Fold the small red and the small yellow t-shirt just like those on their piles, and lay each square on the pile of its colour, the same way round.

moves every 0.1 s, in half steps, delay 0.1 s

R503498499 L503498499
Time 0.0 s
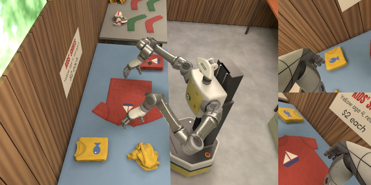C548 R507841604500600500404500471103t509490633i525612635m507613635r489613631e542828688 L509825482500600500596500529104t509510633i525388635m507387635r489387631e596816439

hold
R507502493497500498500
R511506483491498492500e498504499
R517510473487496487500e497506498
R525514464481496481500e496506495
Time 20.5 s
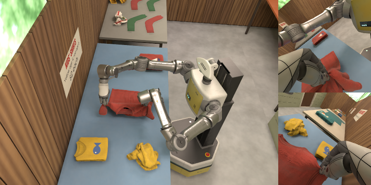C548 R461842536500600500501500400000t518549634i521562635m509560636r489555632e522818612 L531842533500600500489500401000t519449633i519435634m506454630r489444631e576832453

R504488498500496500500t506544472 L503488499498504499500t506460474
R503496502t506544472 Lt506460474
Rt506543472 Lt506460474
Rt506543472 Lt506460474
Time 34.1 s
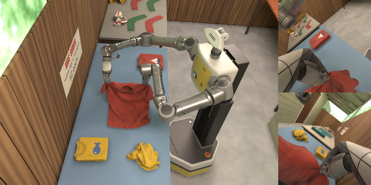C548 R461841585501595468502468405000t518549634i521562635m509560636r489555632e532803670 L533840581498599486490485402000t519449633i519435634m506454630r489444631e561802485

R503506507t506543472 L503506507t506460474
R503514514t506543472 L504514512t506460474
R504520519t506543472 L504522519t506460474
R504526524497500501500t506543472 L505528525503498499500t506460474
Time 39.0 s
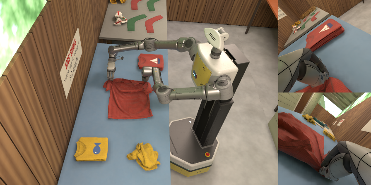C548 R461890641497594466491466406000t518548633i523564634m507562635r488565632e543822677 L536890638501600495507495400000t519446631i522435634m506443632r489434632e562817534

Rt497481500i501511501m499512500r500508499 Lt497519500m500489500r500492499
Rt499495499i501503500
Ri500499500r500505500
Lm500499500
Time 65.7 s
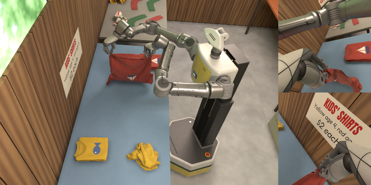C548 R462802624500600500406500467000t517542635i525555636m510558637r489551632e542788690 L538802620500600499561499421000t520443629i527434637m505444634r489446631e553776513

R502438523t507548471 L505438522502506501500t503473482
R502438523500498500500t507548471 L506438520500506500500t503473482
R502436520t507548471 L504438519t503473482
R503436518500498500500t507548471 L504438519500504500500t503473482
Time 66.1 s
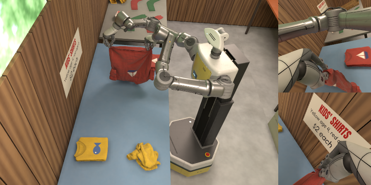C548 R461789629500600500406500466000t517542635i525555636m510558637r489551632e543781691 L538789625500600499558499418000t520443629i527434637m505444634r489446631e553767519

R504434517t507548471 L504436517502504501500t503473482
R502434515t507548471 L505436515502504501500t503473482
R503436514500498500500t507548471 L505436515500504500500t503473482e514444519
R504436512t507548471 L505436515500504500500t503473482e519430515
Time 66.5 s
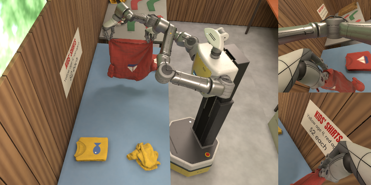C548 R461775633500600500407500464000t517542635i525555636m510558637r489551632e541774689 L538776629500600499555499417000t520443629i527434637m505444634r489446631e555758524

R502440511502498501500t507548471 L505440510502504501500t503473482e517444514
R503448507502498501500t507548471 L505448508502504501500t503473482
R502458504t507548471 L504458505t503473482
R502468501t507548471 L502470504t503473482
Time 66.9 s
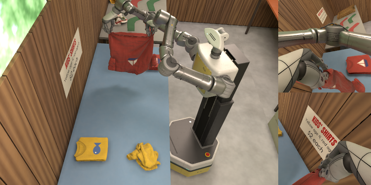C548 R461763636500600500407500463000t517542635i525555636m510558637r489551632e540768686 L538763632500600499553499415000t520443629i527434637m505444634r489446631e559746527

R503480499t507548471 L503482502t503473482
Rt507548471 Lt503473482
Rt507548471 Lt503473482
Rt507548471 Lt503473482
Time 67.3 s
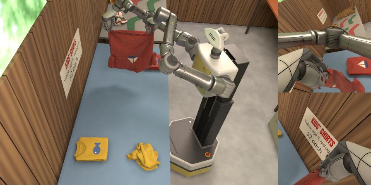C548 R461760636500600500407500463000t517542635i525555636m510558637r489551632e539766684 L538760633500600500553500415000t520443629i527434637m505444634r489446631e560743529

Rt507548471 Lt503473482
Rt507548471 Lt503473482
Rt507548471 Lt503473482
Rt507548471 Lt503473482
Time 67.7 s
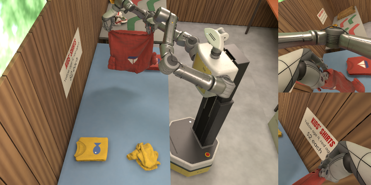C548 R461760636500600500407500463000t517542635i525555636m510558637r489551632e539766684 L538761633500600500553500415000t520443629i527434637m505444634r489446631e560743529

Rt507548471 Lt503473482
Rt507548471 Lt503473482
Rt507548471 Lt503473482
Rt507548471 Lt503473482
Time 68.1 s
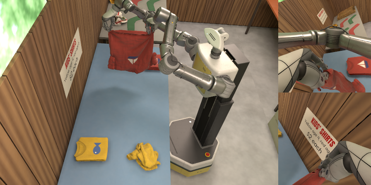C548 R461760636500600500407500463000t517542635i525555636m510558637r489551632e539766684 L538761633500600500553500415000t520443629i527434637m505444634r489446631e560743529

Rt507548471 Lt503473482
Rt507548471 Lt503473482
Rt507548471 Lt503473482
Rt507548471 Lt503473482
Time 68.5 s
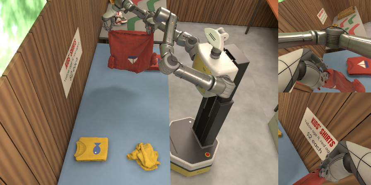C548 R461760636500600500407500463000t517542635i525555636m510558637r489551632e539766684 L538761633500600500553500415000t520443629i527434637m505444634r489446631e560743529

Rt507548471 Lt503473482
Rt507548471 Lt503473482
Rt507548471 Lt503473482
Rt507548471 Lt503473482
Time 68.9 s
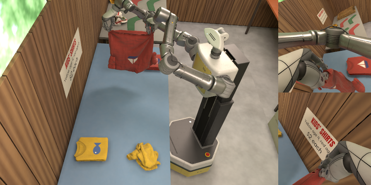C548 R461760636500600500407500463000t517542635i525555636m510558637r489551632e539766684 L538761633500600500553500415000t520443629i527434637m505444634r489446631e560743529

Rt507548471 Lt503473482
Rt507548471 Lt503473482
Rt507548471 Lt503473482
Rt507548471 Lt503473482
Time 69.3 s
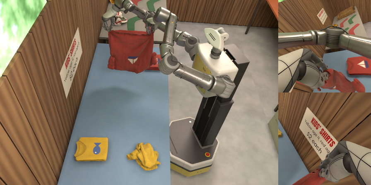C548 R461760636500600500407500463000t517542635i525555636m510558637r489551632e539766684 L538761633500600500553500415000t520443629i527434637m505444634r489446631e560743529

Rt507548471 Lt503473482
Rt507548471 Lt503473482
Rt507548471 Lt503473482
Rt507548471 Lt503473482
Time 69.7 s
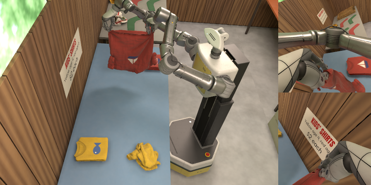C548 R461760636500600500407500463000t517542635i525555636m510558637r489551632e539766684 L538761633500600500553500415000t520443629i527434637m505444634r489446631e560743529

Rt507548471 Lt503473482
Rt507548471 Lt503473482
Rt507548471 Lt503473482
Rt507548471 Lt503473482
Rt507548471 Lt503473482
Rt507548471 Lt503473482
Rt507548471 Lt503473482
Rt507548471 Lt503473482
Rt507548471 Lt503473482
Rt507548471 Lt503473482
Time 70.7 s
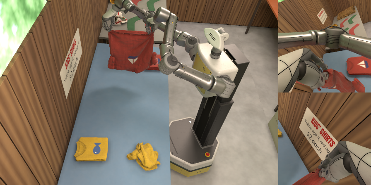C548 R461760636500600500407500463000t517542635i525555636m510558637r489551632e539766684 L538761633500600500553500415000t520443629i527434637m505444634r489446631e560743529

Rt507548471 Lt503473482
Rt507548471 Lt503473482
Rt507548471 Lt503473482
Rt507548471 Lt503473482
Rt507548471 Lt503473482
Rt507548471 Lt503473482
Rt507548471 Lt503473482
Rt507548471 Lt503473482
Rt507548471 Lt503473482
Rt507548471 Lt503473482
Rt507548471 Lt503473482
Rt507548471 Lt503473482
Rt507548471 Lt503473482
Rt507548471 Lt503473482
Rt507548471 Lt503473482
R501484451t507548471 L501482451t503473482
R495458352500498500500t507548471 L494454349t503473482
R497478360t507548471 L494480361t503473482
R505562525t507548471 L504564527t503473482
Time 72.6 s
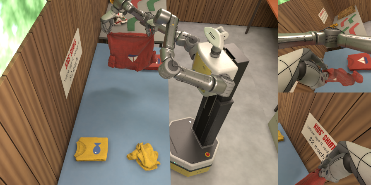C548 R460756615501600501407501462000t517542635i525555636m510558637r489551632e531763671 L537756612499600501553501415000t520443629i527434637m505444634r489446631e559745511

R510574611t507548471e550546596 L511574609t503473482
R503472499t507548471 L507474497t503473482
R501434420t507548471 L502436418t503473482
R507524507t507548471 L505526508t503473482r500501500
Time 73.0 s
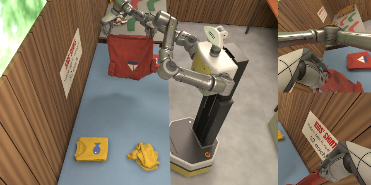C548 R460757620500600499407500462000t517542635i525555636m510558637r489551632e532763673 L537758617500600499553499415000t520443629i527434637m505444634r489446631e558745512

R509560568t507548471 L506560568t503473482
R498470480t507548471 L500472478t503473482
R497436427t507548471 L500438426t503473482
R508524524t507548471 L507528526t503473482
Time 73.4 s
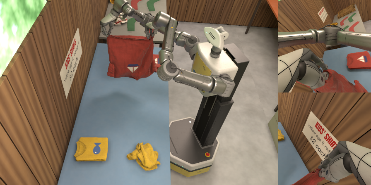C548 R459758620500600499408500462000t517542635i525555636m510558637r489551632e533766676 L536758617500600499553499415000t520443629i527434637m505444634r489446631e558746515

R514576620t507548471 L515578618t503473482
R510522599t507548471 L511526597t503473482
R504470519t507548471 L507472519t503473482e508478503
R502470471t507548471e486482477 L504470472t503473482
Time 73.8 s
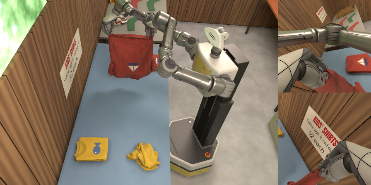C548 R461764635500600499407500462000t517542635i525555636m510558637r489551632e538768684 L538764631500600498553498415000t520443629i527434637m505444634r489447631e558746525

R504486467t507548471 Lt503473482
Rt507548471 Lt503473482
Rt507548471 Lt503473482
Rt507548471 Lt503473482
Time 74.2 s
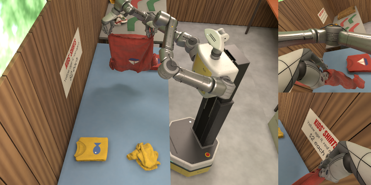C548 R461762629500600501408501462000t517542635i525555636m510558637r489551632e538767683 L538763626500600500553500415000t520443629i527434637m505444634r489447631e559746523

Rt507548471 Lt503473482
Rt507548471 Lt503473482
R503496488t507548471 Lt503473482
R503496488t507548471 L505496489t503473482
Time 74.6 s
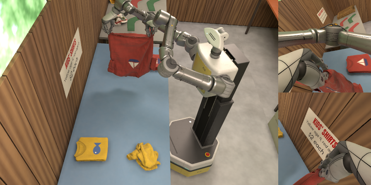C548 R461762631500600500407500462000t517542635i525555636m510558637r489551632e538767683 L538763628500600499553500415000t520443629i527434637m505444634r489447631e558746524

R503496492t507548471 L505496492t503473482
R505496496t507548471 L503498495t503473482
Rt507548471 L504498498t503473482
Rt507548471 Lt503473482
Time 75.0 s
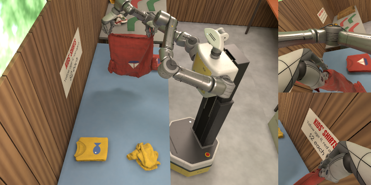C548 R461762630500600500407500462000t517542635i525555636m510558637r489551632e537767683 L538763626500600500553500415000t520443629i527434637m505444634r489447631e558746523

Rt507548471 Lt503473482
Rt507548471 Lt503473482
Rt507548471 Lt503473482
Rt507548471 Lt503473482
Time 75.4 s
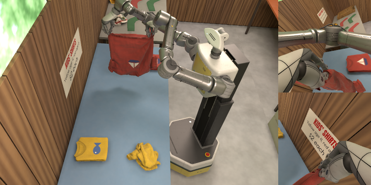C548 R461762630500600500407500462000t517542635i525555636m510558637r489551632e537767682 L538763626500600500553500415000t520443629i527434637m505444634r489447631e558746523

Rt507548471 Lt503473482
Rt507548471 Lt503473482
Rt507548471 Lt503473482
Rt507548471 Lt503473482
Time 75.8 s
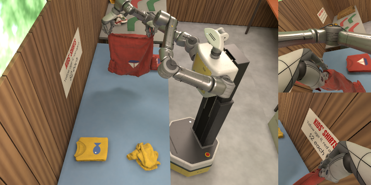C548 R461762630500600500407500462000t517542635i525555636m510558637r489551632e537767682 L538763626500600500553500415000t520443629i527434637m505444634r489447631e558746523

Rt507548471 Lt503473482
Rt507548471 Lt503473482
Rt507548471 Lt503473482
Rt507548471 Lt503473482
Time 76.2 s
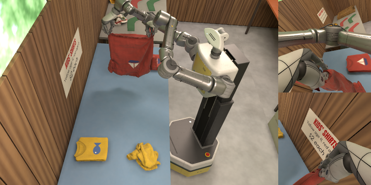C548 R461762630500600500407500462000t517542635i525555636m510558637r489551632e537767682 L538763626500600500553500415000t520443629i527434637m505444634r489447631e558746523

Rt507548471 Lt503473482
Rt507548471 Lt503473482
Rt507548471 Lt503473482
Rt507548471 Lt503473482
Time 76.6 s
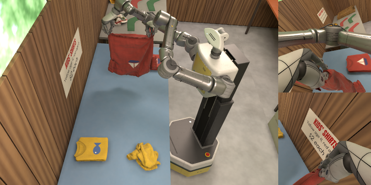C548 R461762630500600500407500462000t517542635i525555636m510558637r489551632e537767682 L538763626500600500553500415000t520443629i527434637m505444634r489447631e558746523

Rt507548471 Lt503473482
Rt507548471 Lt503473482
Rt507548471 Lt503473482
Rt507548471 Lt503473482
Rt507548471 Lt503473482
Rt507548471 Lt503473482
Rt507548471 Lt503473482
Rt507548471 Lt503473482
R504498498t507548471 L504500498t503473482
R502508497t507548471 L504508498t503473482
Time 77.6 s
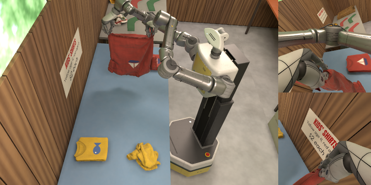C548 R461762630500600500407500462000t517542635i525555636m510558637r489551632e537767682 L538763626500600500553500415000t520443629i527434637m505444634r489447631e558746523

R502520497t507548471 L504520498t503473482
R502534497t507548471 L503534495500498500500t503473482
R503546492t507548471 L504548493t503473482
R503558488t507548471 L504558486500496500500t503473482
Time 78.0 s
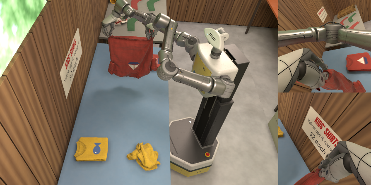C548 R461770629500600500407500462000t517542635i525555636m510558637r489551632e538771685 L538770626500600499554500416000t520443629i527434637m505444634r489447631e557751521

R502564482t507548471 L503566481500496500500t503473482
R503566476t507548471 L502568475500496500500t503473482
R502566471t507548471 L503566469500494500500t503473482
R502562463t507548471 L503562462500494500500t503473482
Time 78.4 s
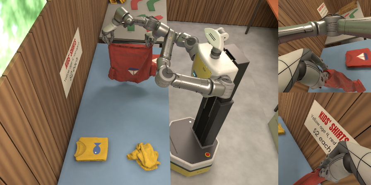C548 R461785624500600500407500462000t517542635i525555636m510558637r489551632e539779687 L538785621500600500557500418000t520443629i527434637m505444634r489447631e554760514

R503556454t507548471 L503556454500494500500t503473482
R503550447t507548471 L503550447t503473482
R502546442t507548471 L502546444500496500500t503473482
R502544442t507548471 L502546442498494499500t503473482
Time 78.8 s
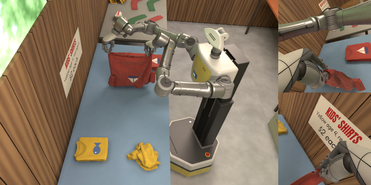C548 R460797614501600500407501462000t517542635i525555636m510558637r489551632e536786683 L538797610499600500560500420000t520443629i527434637m505444634r489447631e554770503

R502546444t507548471 L502546442498494499500t503473482
R501548446t507548471 L501548443500496500500t503473482
R501548446t507548471 L501548446500496500500t503473482
R501552446t507548471 L500550448498496499500t503473482
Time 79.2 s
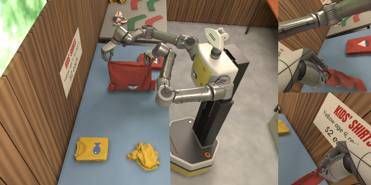C548 R460807603501600500407501462000t517542635i525555636m510558637r489551632e534791678 L537807599499600500563500422000t520443629i527434637m505444634r489447631e555776494

R502552449t507548471 L500552448498496499500t503473482
R502552449t507548471 L502552449500496500500t503473482
R502550449t507548471 L502552449500496500500t503473482i493532485
R502550449t507548471e489528465 L500552448500496500500t503473482
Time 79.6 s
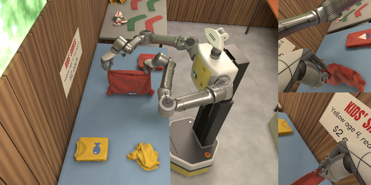C548 R460819592501600500407501462000t517542635i525555636m510558637r489551632e531798671 L537819588500600500565500424000t520443629i527434637m505444634r489447631e559786483

R502552449t507548471e490528463 L502552449500496500500t503473482
R501552451t507548471e491532461 L502552449498496499500t503473482
R501554451t507548471e493534460 L500554448498496499500t503473482
R502554449t507548471e494534458 L501554451500496500500t503473482
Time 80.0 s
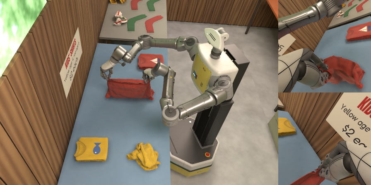C548 R459832579501600500407501462000t517542635i525555636m510558637r489551632e529806661 L536832575500600499568499427000t520443629i527434637m505444634r489447631e566797470

R502552449t507548471e495532456 L501552451500496500500t503473482
R502552449t507548471e494530454 L502552449500496500500t503473482
R501548453t507548471 L501550451500496500500t503473482
R501528472t507548471 L502530471t503473482
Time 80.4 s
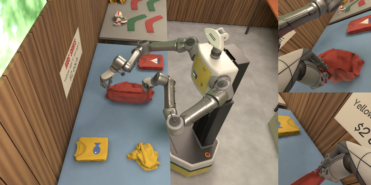C548 R459843570501600500407501462000t517542635i525555636m510558637r489551632e528811655 L536843566500600500570500428000t520443629i527434637m505444634r489447631e572804463

Rt507548471 L504508490t503473482
Rt507548471 Lt503473482
Rt507548471 Lt503473482
R503498499t507548471 L502498501t503473482
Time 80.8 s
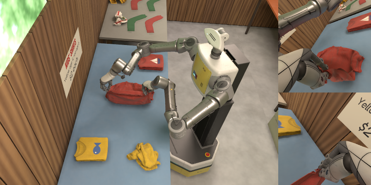C548 R459845568500600500407500462000t517542635i525555636m510558637r489551632e528814652 L536845563500600500570500429000t520443629i527434637m505444634r489447631e575806460

Rt507548471 Lt503473482
R503498499t507548471 L502500501t503473482
R502498504t507548471 L501500506t503473482
R500500507t507548471 L502500508t503473482
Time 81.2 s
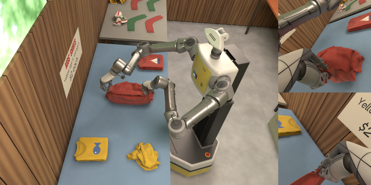C548 R459846568500600500407500462000t517542635i525555636m510558637r489551632e528814652 L536846564500600500570499429000t520443629i527434637m505444634r489447631e575806460

Rt507548471 Lt503473482
Rt507548471 L502498501t503473482
Rt507548471 Lt503473482
Rt507548471 Lt503473482
Rt507548471 Lt503473482
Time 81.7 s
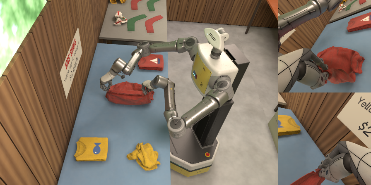C548 R459846568500600500407500462000t517542635i525555636m510558637r489551632e528814653 L535846565500600500570499429000t520443629i527434637m505444634r489447631e574807461

Rt507548471 Lt503473482
Rt507548471 Lt503473482
Rt507548471 Lt503473482
Rt507548471 Lt503473482
Rt507548471 Lt503473482
R504508490t507548471 L502508489t503473482e506498490
R502530471t507548471 L500530469500498500500t503473482
R501548453t507548471 L500548452500496500500t503473482
